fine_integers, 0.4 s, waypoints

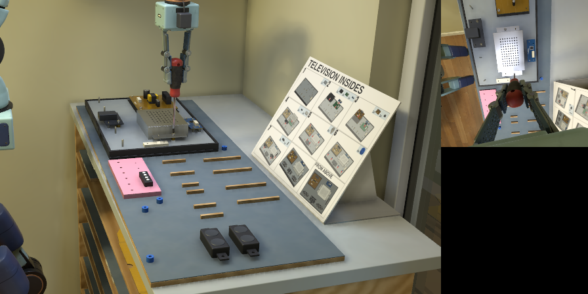R 508 -32 214, -1 0 -100, 99 17 -1, 30. Base. Camera 60 -1646 644, 32 88 -35, 95 -32 4
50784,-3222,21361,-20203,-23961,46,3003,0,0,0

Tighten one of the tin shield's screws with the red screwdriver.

50586,-3193,21260,-28193,-13723,5,1631,6,22,0
